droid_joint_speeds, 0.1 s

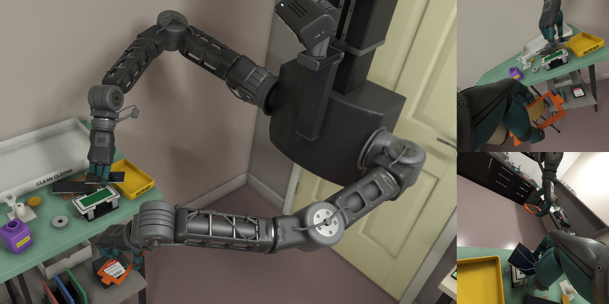R joints -36 114 29 104 124 -40 -36, 547 -341 84, 10 -4 -99, 65 76 3, 23, tips 15 20 124, 16 73 125, 6 44 64, -10 42 57. L joints 81 -2 -60 42 81 -72 -35, 669 -85 77, 0 0 -100, -31 95 0, 54, tips 15 -11 124, 23 -80 125, 6 -80 125, -10 -43 56. Torso joints 515. Base. Camera 1001 468 907, -61 -50 -62, -69 72 9

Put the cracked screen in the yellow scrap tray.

[0.99, -0.09, -0.95, 0.61, -1.05, 0.18, 1.87, 0.91, 0.000, 0.000, 0.000, 0.000, 0.000, 0.000, 0.000, 0.000, 0.000, 0.000, 0.000, 0.000, 0.00, 0.00, 0.00, 0.00, 0.00, 0.00, 0.00, 0.59, 0.000, 0.000, 0.000, 0.000, 0.000, 0.000, 0.000, 0.000, 0.000, 0.000, 0.000, 0.000, 0.000, 0.000, 0.000, 0.00]
